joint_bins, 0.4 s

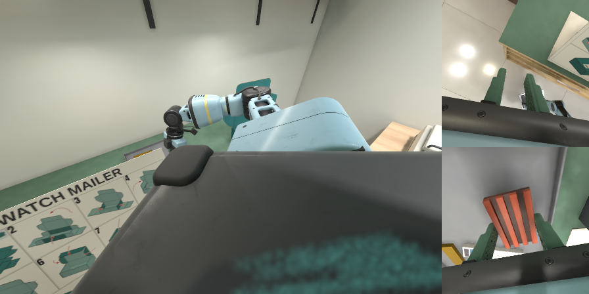R joints 74 81 -71 99 93 -70 -46, 421 -472 925, 10 20 -98, -88 48 1, 57. L joints 115 65 -92 130 80 -75 -135, 434 242 1080, 39 -16 -91, -38 -93 0, 30. Torso joints 485. Base. Head -73 41. Camera 81 -81 1415, 22 -72 -66, -96 -29 0

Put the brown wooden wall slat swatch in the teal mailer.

126 183 135 169 140 135 177 109 128 128 128 128 128 128 128 70 128 128 128 128 128 128
